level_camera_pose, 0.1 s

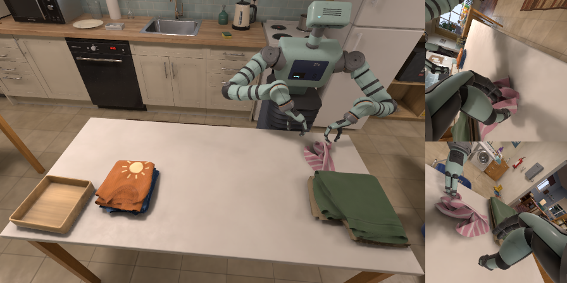R 393 650 751, 10 99 -9, 75 -14 -65, 45, tips 13 11 105, 17 69 105, 3 68 105. L 615 743 794, -1 94 -34, 100 0 -1, 25, tips 13 -20 104, 18 -58 105, 4 -58 105. Base. Camera 1610, 2 70 72, 100 -2 0
R598662438510599491575486435045t500500500i500500500m500500500 L654686449499594466600500499025t500500500i500500500m500500500 B500500500

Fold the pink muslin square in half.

Rm500501500 L654688448499594466600500499026t499501500m500501499
